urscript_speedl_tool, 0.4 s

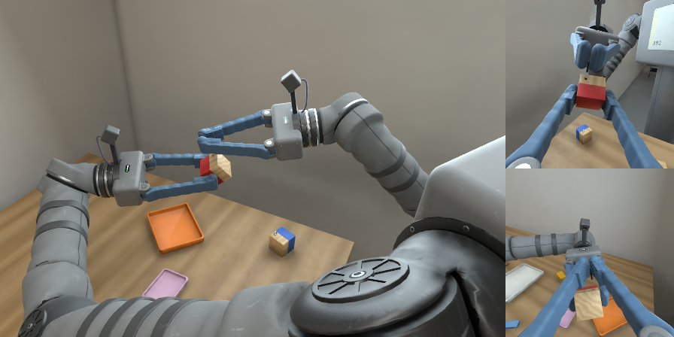R -70 381 610, -98 18 1, -3 -20 98, 1. L -68 445 610, 99 -6 10, 11 15 -98, 38. Camera 672, 2 58 81, 100 -3 0

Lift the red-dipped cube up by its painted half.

speedl(in_tool([-0.010, -0.001, -0.006, 0.00, 0.08, -0.01]), a=5) # right
rq_move(255) # right
speedl(in_tool([0.000, 0.000, 0.000, 0.00, 0.00, 0.00]), a=5) # left
rq_move(254) # left
